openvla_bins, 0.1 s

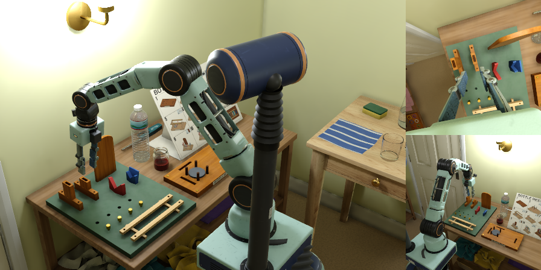R -387 101 1743, -13 78 62, 62 -42 66, 36. Base. Camera 1964, 0 -85 -53

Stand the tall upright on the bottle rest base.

115 133 124 128 128 128 67 128 128 128
